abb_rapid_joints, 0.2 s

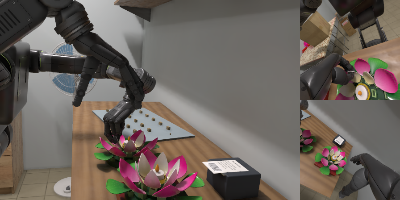R joints 129 99 -83 118 -87 94 -162, 329 -462 302, 0 0 -100, 100 0 0, 96, tips 15 -12 123, 21 106 124, 4 106 125, -13 107 122, -28 104 102. L joints 93 -4 -93 64 122 -88 -90, 399 -114 91, 6 5 -100, 92 38 8, 0, tips 15 -40 124, 24 -52 125, 6 -52 125, -10 -43 56, -22 -42 51. Torso joints 245. Base. Camera 270 -1015 425, 26 94 -21, 97 -25 6
T_ROB_R: MoveAbsJ [129.5,99.4,-82.9,117.6,-87.5,94.3,-161.8], vmax, fine, tool0;
T_ROB_R: g_MoveTo 96.0;
T_ROB_R: Set_thumb [15.0,-12.1,123.1];
T_ROB_R: Set_index [21.1,105.7,124.2];
T_ROB_R: Set_middle [4.0,106.3,125.3];
T_ROB_R: Set_ring [-12.5,106.7,121.6];
T_ROB_R: Set_little [-28.1,104.4,102.2];
T_ROB_L: MoveAbsJ [92.9,-4.4,-92.6,64.0,122.0,-88.0,-90.4], vmax, fine, tool0;
T_ROB_L: g_MoveTo 0.0;
T_ROB_L: Set_thumb [14.8,-40.4,123.7];
T_ROB_L: Set_index [24.3,-51.6,125.5];
T_ROB_L: Set_middle [6.4,-52.1,125.2];
T_ROB_L: Set_ring [-10.1,-42.6,55.9];
T_ROB_L: Set_little [-21.9,-41.6,51.1];
Set_torso [245.2];
Set_base [0.0,0.0,0.0];

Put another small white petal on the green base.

T_ROB_R: Set_thumb [14.9,-12.0,123.1];
T_ROB_L: MoveAbsJ [92.5,-4.5,-92.8,63.7,121.6,-87.9,-90.7], vmax, fine, tool0;
T_ROB_L: g_MoveTo 0.3;
T_ROB_L: Set_thumb [16.8,-52.4,119.7];
T_ROB_L: Set_index [22.5,-45.5,123.2];
T_ROB_L: Set_middle [5.4,-45.1,122.2];
T_ROB_L: Set_ring [-10.2,-42.8,55.7];
T_ROB_L: Set_little [-21.5,-41.6,51.0];
